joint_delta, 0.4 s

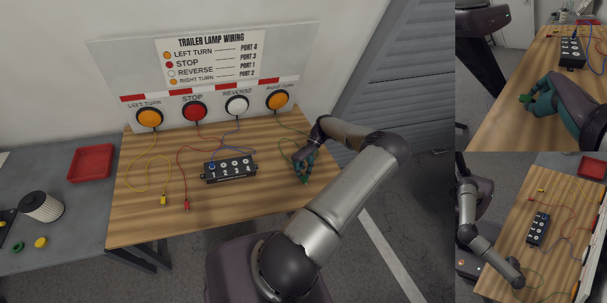R joints 61 76 41 63 -22 102 -97, 370 -266 40, -63 1 -77, 3 100 -1, 3, tips 15 34 124, 15 61 125, 6 44 64, -10 41 57, -22 41 51. Torso joints 679. Base. Camera 16 135 759, 60 -13 -79, -21 -98 0

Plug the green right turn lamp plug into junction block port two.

R555364587668561376505497t503524490i505475489m500500499r499502499l500501500 B500500500
